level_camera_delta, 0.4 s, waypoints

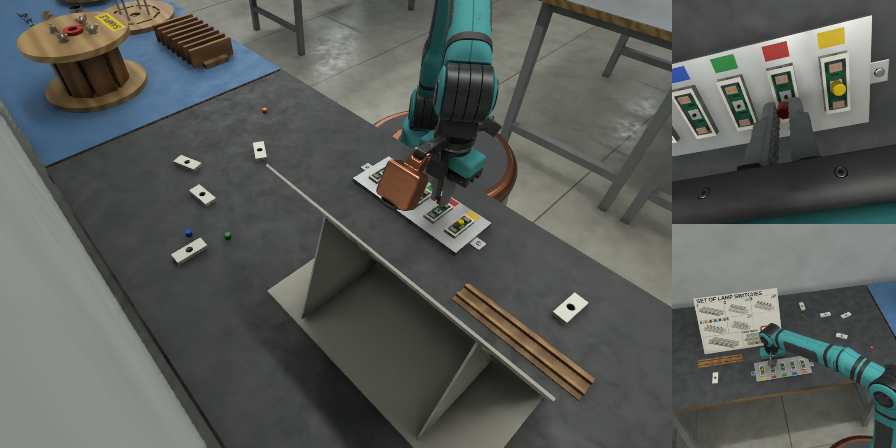R 194 580 600, 0 100 1, 66 0 -75, 11. Base. Camera 636, -1 74 67, 100 1 0

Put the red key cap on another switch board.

R502508499500500500496 B500500500
